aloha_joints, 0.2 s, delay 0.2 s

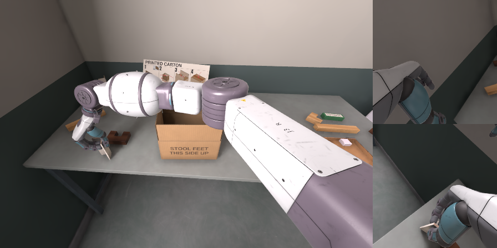R joints 107 -3 -93 68 95 -64 -33, 677 315 891, 5 -22 -97, -18 96 -23, 4, tips 22 34 153, 30 57 143, 7 59 140. L joints 97 85 -66 116 42 -86 83, 662 604 1099, 17 15 -97, -59 -78 -22, 46, tips 21 -13 153, 21 -103 155, 8 -54 92. Torso joints 452. Base. Head -7 43. Camera 212 -10 1415, 73 -9 -68, -12 -99 0
[1.701, 1.488, -1.155, 2.023, 0.732, -1.508, 1.451, 0.38, 0.021, -0.013, 0.153, 0.021, -0.103, 0.155, 0.008, -0.054, 0.092, 1.869, -0.055, -1.619, 1.190, 1.658, -1.113, -0.569, 0.04, 0.022, 0.034, 0.153, 0.030, 0.057, 0.143, 0.007, 0.059, 0.140, 0.452, 0.000, 0.000, 0.000, -0.120, 0.746]

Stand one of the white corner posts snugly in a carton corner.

[1.701, 1.488, -1.155, 2.023, 0.732, -1.508, 1.451, 0.38, 0.021, -0.013, 0.153, 0.021, -0.103, 0.155, 0.008, -0.054, 0.093, 1.871, -0.055, -1.617, 1.191, 1.658, -1.115, -0.567, 0.00, 0.022, 0.035, 0.154, 0.029, 0.048, 0.137, 0.007, 0.051, 0.136, 0.452, 0.000, 0.000, 0.000, -0.120, 0.746]
